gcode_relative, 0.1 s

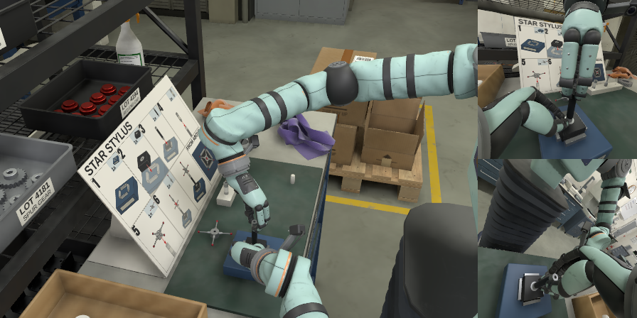R 456 -13 986, 0 0 -100, -75 66 0, 9, tips 13 29 104, 20 51 105, 6 49 105. L 455 6 927, 1 -75 -67, -100 -1 0, 0, tips 15 -32 104, 14 -45 105, 5 -37 60. Base. Camera 284 649 1649, 24 -77 -59, -96 -28 -2

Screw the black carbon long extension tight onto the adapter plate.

T1 G91 G1 X-0.5 Y-0.3 Z-0.5 A-0.1 B0.1 C-4.0 S4.4
T1 M100 (middle) 0.1 2.5 0.0
